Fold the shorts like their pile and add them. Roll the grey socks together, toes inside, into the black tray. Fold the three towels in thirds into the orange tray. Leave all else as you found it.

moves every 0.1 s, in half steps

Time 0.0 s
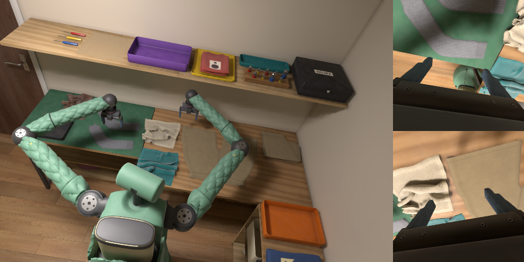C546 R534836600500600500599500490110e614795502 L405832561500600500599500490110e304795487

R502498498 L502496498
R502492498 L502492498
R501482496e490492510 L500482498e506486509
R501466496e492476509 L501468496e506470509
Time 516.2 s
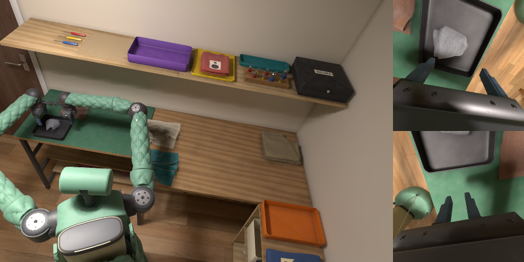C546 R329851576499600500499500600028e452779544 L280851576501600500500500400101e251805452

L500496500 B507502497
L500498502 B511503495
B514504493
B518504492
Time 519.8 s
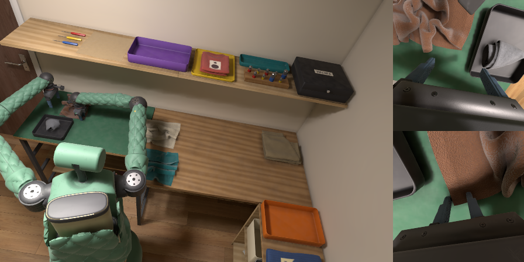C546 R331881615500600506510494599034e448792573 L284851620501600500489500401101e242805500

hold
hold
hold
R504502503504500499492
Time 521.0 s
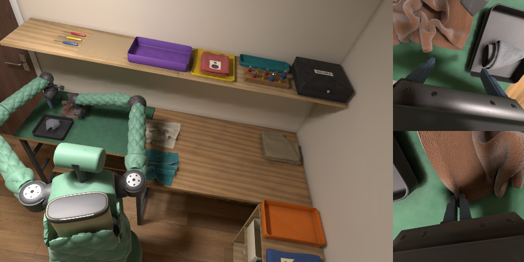C546 R331881618501599515509485598007e446789572 L284851620501600500489500401101e242806501

R504502499502502500497
hold
R502502498500500500500
hold
R502502498500500500497
L502498498500500500492
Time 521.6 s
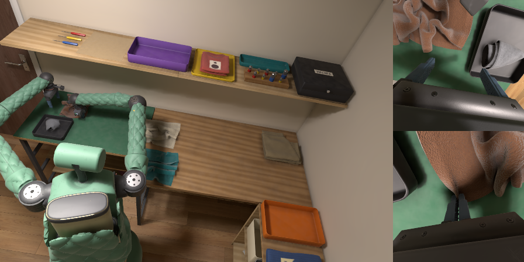C546 R331881618501599516510484598004e447789572 L284851620501600500489500401101e242805501

R504500499
R507498497 L502500498
R511490496498500500500 L504502499502500500492
R515484495 L507504497
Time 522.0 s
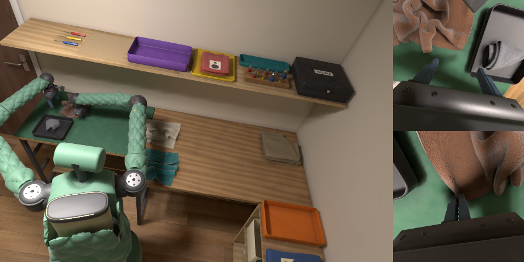C546 R332880618501599515510485598004e448789572 L284852620501600500489500401085e242806500

R518478493498500500500 L509506498502500500492
R518476493 L509508498
R519476495496500501500 L509510498502500500492
R519480495 L506510499
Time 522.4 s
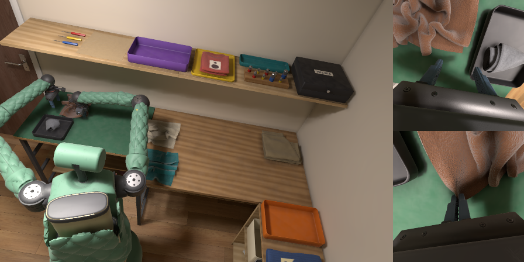C546 R336876617501599513510487599004e452787572 L285855620501600502489502401069e241807500

R521482496496500501500 L506512499502500500492
R523482494496500499500 L509512498
R525484495494500499500e508506501 L509510498502498500492
R525484495494500501500 L506510499504498501500
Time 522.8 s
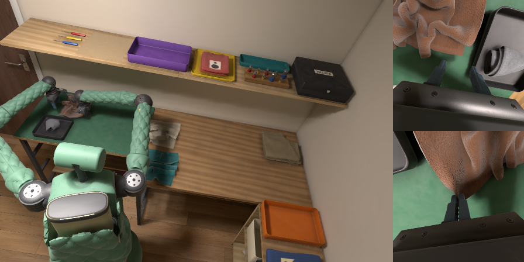C546 R340873616501600510510490599004e456785572 L286858620500600503490503401053e241809500

R527484495494500501500 L506510499504500501492
R527488495 L509510498
R527490495496500501500 L509508498502500500492
R525492497496500501500 L506506499
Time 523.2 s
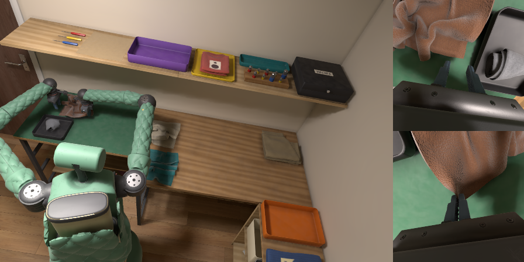C546 R346871615500600506510494599004e462785572 L287861620500600505490505401037e240810499

R519492497 L504504499
R511494498498500500500
L502498498
hold
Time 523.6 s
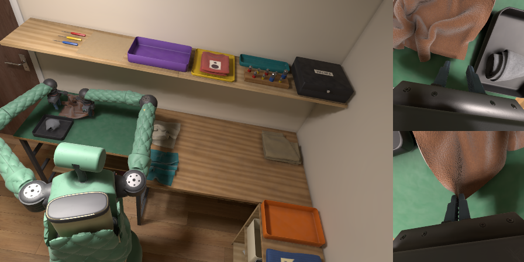C546 R348870615501600505510495599004e465785572 L288862620500600505490505401037e240811499

L502496498500500500497
R503498496 L502496498
hold
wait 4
R502498500
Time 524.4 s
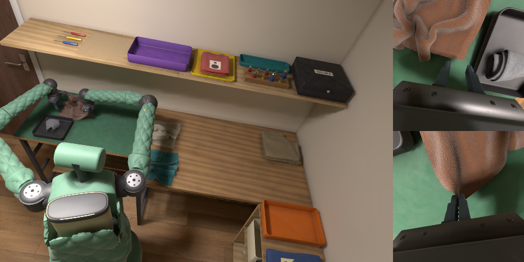C546 R348870615501600505510495599004e465785572 L288862620500600505490505401034e240811500

hold
hold
hold
L503502496
R502496498 L503510496500502500500
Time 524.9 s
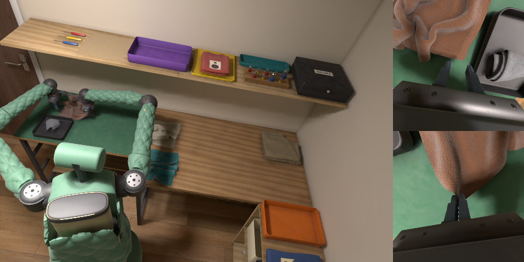C546 R348871615501600505510495599004e465785572 L288862620500600505490505401034e240811499

L503522494500504500500
L503534493502504500500e505518507
Re483510503 L503542493502506500500
L503540494500506500500
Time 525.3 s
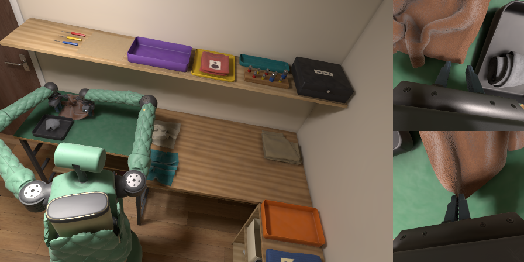C546 R348871615501600505510495599004e464785572 L288870619500600506487506401034e239813498

L503540496500504500500
L502538498
L502534498
L500526498
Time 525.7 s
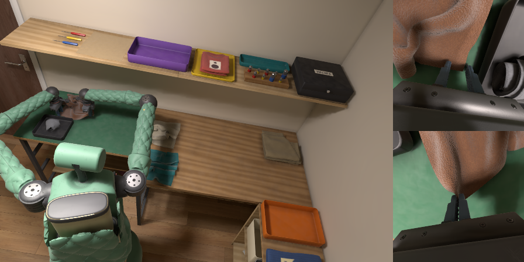C546 R348871615501600505510495599004e464785572 L288879619501600506485506401034e239818498

L500516498
L502508498
hold
hold
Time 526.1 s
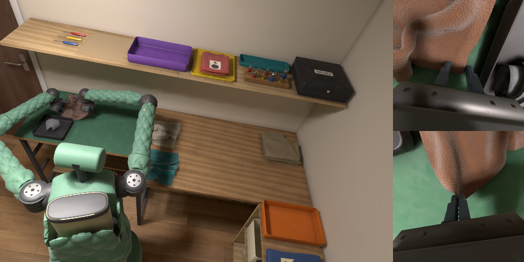C546 R348870615501600505510495599004e464784572 L288881619501600506485506401034e239819498

hold
L504502503504500499492
L504502509511500498500
L504502513513500498500
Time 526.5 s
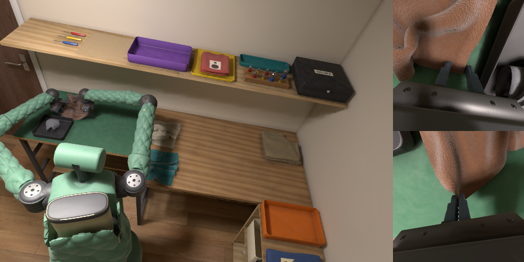C546 R348870615501600505510495599004e464785572 L288881620502599511485511402026e238820497

L503502515513500498500
L504502511509500498492
hold
L504502503504500501492
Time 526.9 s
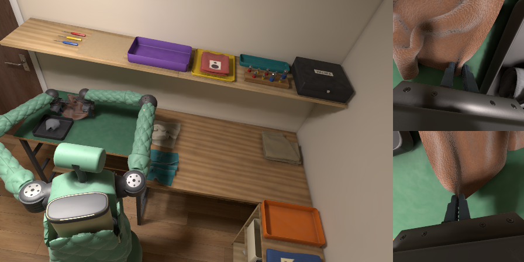C546 R348871615501600505510495599004e464785572 L288881621502599514485515402012e238821497

hold
L504502499502500500495
hold
L504502499500502498497
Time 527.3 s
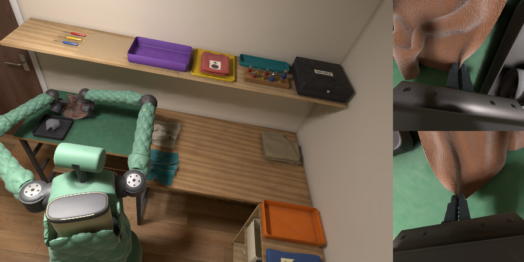C546 R348871615501600505510495599004e464785572 L288881622502599515485516402005e237821497

hold
L504502499500500500500
hold
hold
L502498498
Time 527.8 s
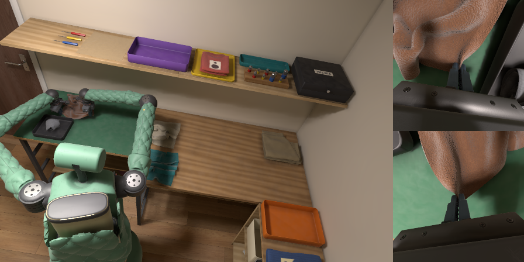C546 R348871615501600505510495599004e464785572 L288881622502599516485516402004e237821497

R502496498502500500500 L502494498
R502494498 L504484499500498500500
R505490497504500499500 L505472497e508490512
R507488495506500499500 L505462497502496500500
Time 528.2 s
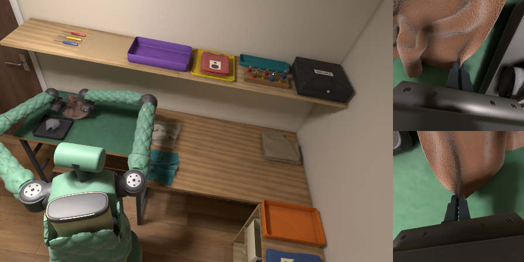C546 R348870615501600507510493599004e465784572 L289879622502599515486516402004e237819496

R509484496508500500500 L507456497
R511482498508500500500 L507456495502496500500
R511482498508500500500 L509458498
R511482496506500499500 L509460498500496500500
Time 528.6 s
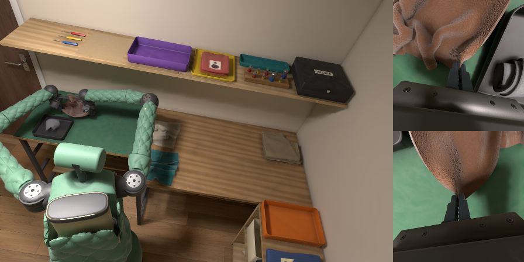C546 R350867615502599514510486598004e467780571 L290869621502599517488517402004e237816496

R513478498506500499500 L509458496500496500500
R514476499508498500500 L511458494504496499500
R517474497508496500500 L513458494506496499500
R521470498506498499500e509490496 L517456495506496499500e508486510
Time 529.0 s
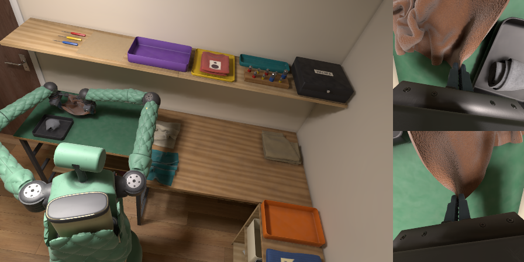C546 R353862615502598519509481598004e470777569 L292861620502598520491520402004e237813495

R525466499506498501500e513486494 L523454496506496499500
R529460497508496501500 L528454493506496499500
R533458498508496500500 L532454492506498501500
R535452496506496499500 L534454492508498501500
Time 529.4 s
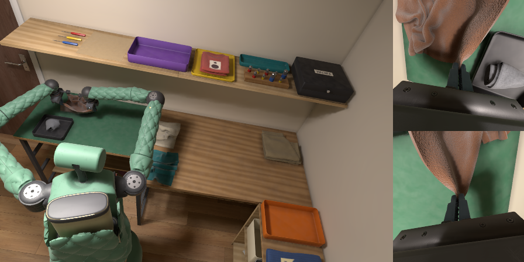C546 R359854615501597524506476597004e476771567 L298851619501597524493524403004e237808495

R535452496506496499500 L536456491508496500500
R537450497508498500500e525482488 L537456489506496499500
R539448497508498500500e527480487 L539454489506496499500
R538446495506496499500e527484489 L541452487506496499500
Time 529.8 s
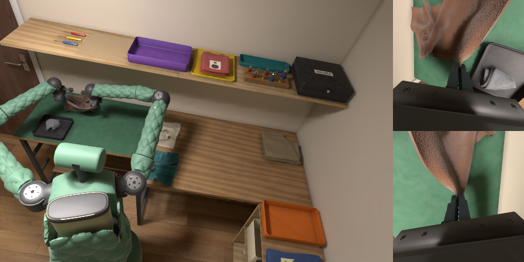C546 R366844614501596529504471596004e485765563 L304843618501596528496528404004e237805495

R539448497506496499500e527488489 L541454487506498499500
R537448497506496499500e527488489 L539454487508498500500
R537450497506498499500e527490489 L536452484508496500500
R534450494508496500500e527488487 L534452484508494500500
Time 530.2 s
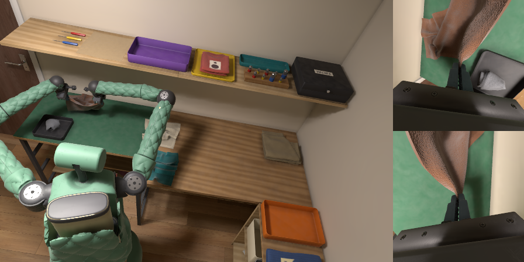C546 R373834614501594533502467594004e493760559 L313834615501594534498534406004e238800495

R534452492510494500500 L534454482508494500500
R533452488512494500500 L533452476510496500500
R534452482512496500500 L534450470512496500500e502482498
R535452474512496500500 L536450462512494502500e503476496
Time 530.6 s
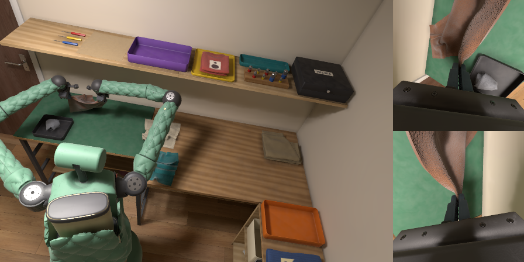C546 R381823611499591541498459591004e502756554 L320823609499591541502541409004e238796494

R536450470512494500500 L534450458512494502500
R535450466510494500500 L535450454512494500500
R533450464510494500500e535486476 L534450451510494500500
R532452461512494500500e535484474 L534452449510496500500
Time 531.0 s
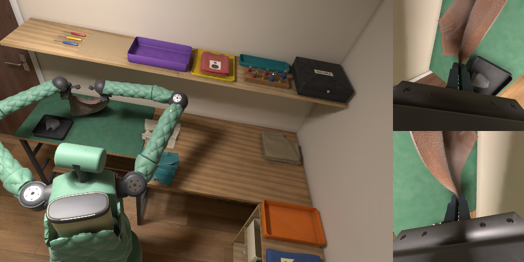C546 R388812604496587549494451587004e512752547 L328813599496587549506549413004e237790491

R530452459512496502500e535488476 L532452447510496500500
R528452458510496500500e531490477 L528450446512494500500
R526450460510494500500e529492477 L526452448512494500500
R520452461512494500500e526492479 L524452450512494500500
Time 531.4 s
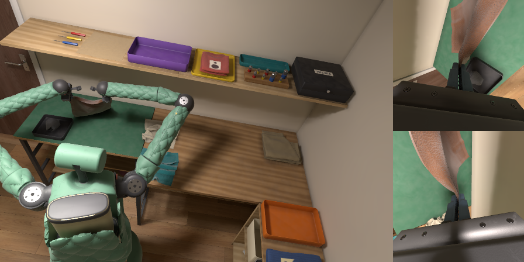C546 R394802595494583555491444583004e520748540 L334802588494583556509556418004e236785488

R517452463512494500500e524492480 L519452451510494502500
R515452464512494500500e520492481 L517452452510494502500
R513454466510496502500e517492483 L514454456510494500500
R510456469510496502500e513492484 L512456459510496500500
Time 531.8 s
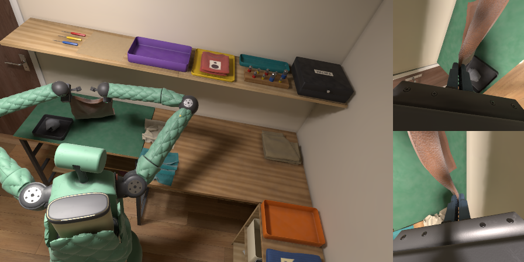C546 R397793588491578561489438578004e526746534 L337793578491578562512562423004e236780485

R508454469510496502500e511492486 L509454461510496502500
R506456469510496502500e510492488 L509456461510496502500
R506456471510496502500e510492488 L509456461510496502500
R506456471510496502500e508494487 L510456459510496502500
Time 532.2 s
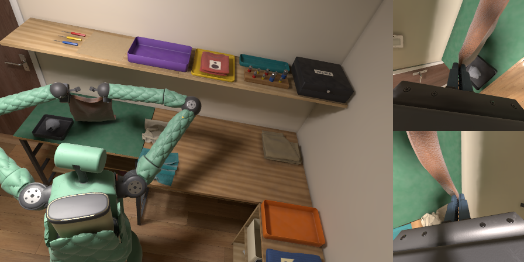C546 R399784581488574567487432573004e530743529 L339784570488574567513568428004e236774481

R506456471508496501500e508494487 L507456461508494501500
R506458471508494501500e508494487 L505458462508496501500
R503460472510494502500 L505458464510496502500
R501458472510496502500 L503458464510496502500
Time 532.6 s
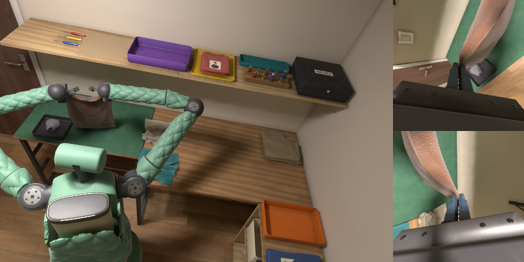C546 R400775575484569571486428568004e533741525 L340775562485569571514572433004e236769478

R501458472510496502500 L503460464510496502500
R499462473508496501500 L500464467508496501500
R498468477508498501500 L499468473506496501500
R499478486506498501500 L499476482506496501500
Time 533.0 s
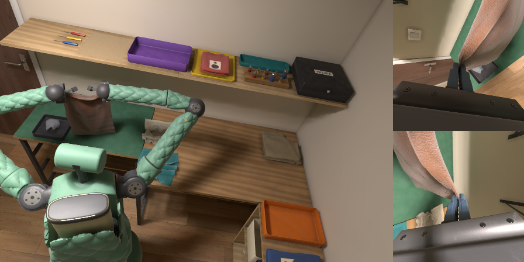C546 R399768571482565574485424564004e534739522 L340768556482565574515576436004e236765475

R500486492 L500484488
R501492496 L499492494
R501496496502500500500 L499496496
hold
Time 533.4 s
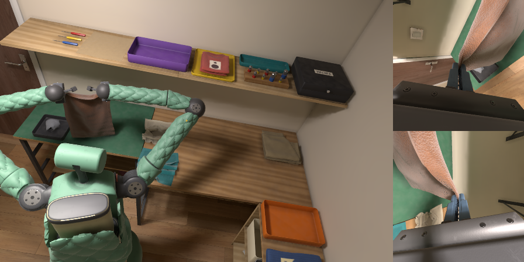C546 R399767570481564574485423562004e535739521 L340767555482564574516576438004e236764475

hold
hold
hold
hold
